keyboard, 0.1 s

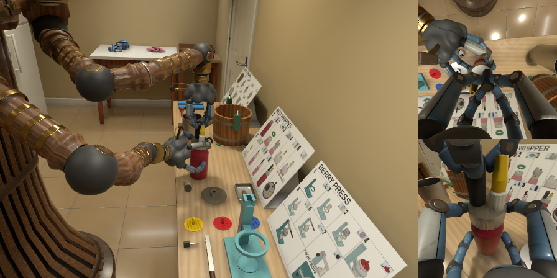R -7 655 1099, 66 33 68, 34 67 -66, 96, tips 0 -59 178, 57 1 178, 4 57 178, -56 -6 178. L -9 532 1124, 0 100 0, -74 0 68, 24, tips 0 21 178, 21 -4 178, -5 -22 178, -22 4 178. Base. Camera 783, 3 47 88, 100 -6 0

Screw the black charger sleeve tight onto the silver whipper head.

R> x15 L> x15 index 0 2 0 middle 1 0 0 ring 0 -1 0
